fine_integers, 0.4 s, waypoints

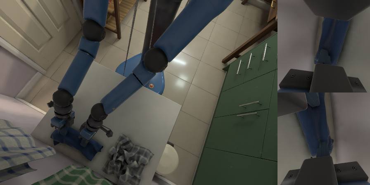R 754 -152 812, 66 7 -75, 75 -1 66, 0. L 753 -31 815, 75 -11 -65, -66 0 -75, 0. Base. Camera 605 140 1521, -30 -6 -95, -45 89 8
75414,-15227,81194,18000,18385,7567,0,75314,-3057,81460,-16988,17864,-8839,0,0,0,0

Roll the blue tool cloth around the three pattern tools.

74228,-15209,81082,17939,18361,7609,0,74127,-3072,81410,-17101,17975,-8717,0,63,27,-4
